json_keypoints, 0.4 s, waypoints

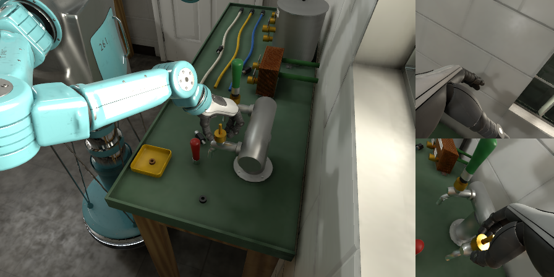R 456 -263 196, -1 -1 -100, 92 40 -1, 32, tips 15 23 124, 24 70 125, 6 70 126. L 486 -3 551, 36 -86 -35, -92 -38 -1, 96, tips 15 12 123, 21 -106 124, 4 -106 125. Base. Camera 453 -746 704, -4 68 -74, 100 4 -2
{"right": {"points": [457.1, -262.6, 315.7, 431.7, -273.8, 196.0, 479.8, -253.0, 195.3], "thumb": [14.6, 22.9, 124.5], "index": [24.2, 70.4, 125.0], "middle": [6.0, 70.4, 125.7]}, "left": {"points": [442.8, 100.3, 592.9, 432.5, -25.4, 550.1, 539.7, 18.7, 551.6], "thumb": [15.2, 11.9, 123.1], "index": [21.2, -105.6, 124.3], "middle": [4.1, -106.2, 125.3]}, "base": [0.0, 0.0, 0.000]}

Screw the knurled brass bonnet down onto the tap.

{"right": {"points": [457.8, -263.7, 315.6, 442.7, -285.5, 195.8, 471.6, -242.4, 195.5], "thumb": [13.3, 22.6, 124.5], "index": [24.2, 70.5, 125.0], "middle": [6.8, 70.5, 124.9]}, "left": {"points": [442.4, 99.9, 592.9, 432.1, -25.9, 550.0, 539.3, 18.3, 551.5]}, "base": [-0.5, -0.5, 0.000]}
